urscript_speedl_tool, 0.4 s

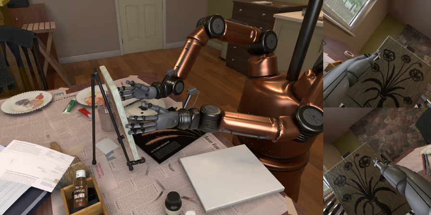R -97 369 658, -19 -4 -98, -98 -11 19, 32, tips 58 74 73, 27 113 88, 4 124 91, -19 116 87. L -69 368 579, -89 -4 46, 45 12 89, 31, tips 57 -74 72, 28 -113 88, 4 -122 92, -19 -116 88. Camera 1315, -1 52 85, 100 1 0

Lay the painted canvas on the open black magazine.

speedl(in_tool([0.013, -0.055, -0.062, 0.14, -0.38, 0.45]), a=5) # right
rq_move(201) # right
set_thumb([0.000, 0.000, 0.000]) # right
set_index([0.000, 0.000, 0.000]) # right
set_middle([0.003, -0.005, 0.003]) # right
set_ring([0.000, -0.005, 0.001]) # right
speedl(in_tool([0.009, 0.087, -0.037, 0.11, -0.29, -0.51]), a=5) # left
rq_move(204) # left
set_thumb([0.000, 0.000, 0.000]) # left
set_index([0.000, 0.000, 0.000]) # left
set_middle([0.000, 0.000, 0.000]) # left
set_ring([0.000, 0.003, 0.001]) # left
